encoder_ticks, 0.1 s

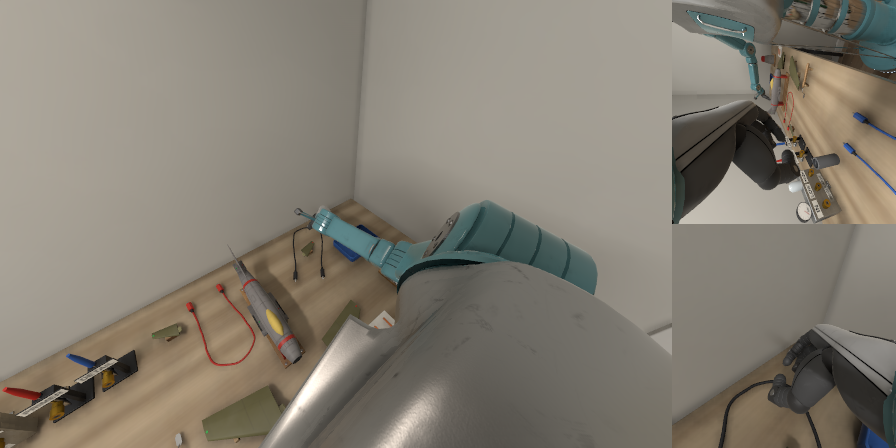R joints 16 32 -3 70 -8 -46 102, 535 -543 39, 58 6 -81, 16 -99 5, 8, tips 17 30 107, 18 63 107, 6 44 74. L joints -18 59 26 98 115 -78 -128, 372 423 201, 64 -21 -74, 26 96 -5, 8, tips 17 -30 106, 18 -64 108, 6 -43 75. Torso joints 429. Base. Head -54 43. Camera 81 -67 641, 42 -59 -68, -81 -58 0
2228,2411,2017,2841,1956,1526,3212,8,17,30,107,18,63,107,6,44,74,1845,2722,2346,3159,3357,1163,587,8,17,-30,106,18,-64,108,6,-43,75,429,0,0,2048,1428,2539

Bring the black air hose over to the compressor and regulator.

2246,2398,2014,2794,1936,1553,3222,9,18,30,107,17,63,107,6,44,74,1845,2722,2346,3159,3357,1163,587,9,17,-31,106,18,-64,108,7,-44,74,429,0,0,2048,1428,2539
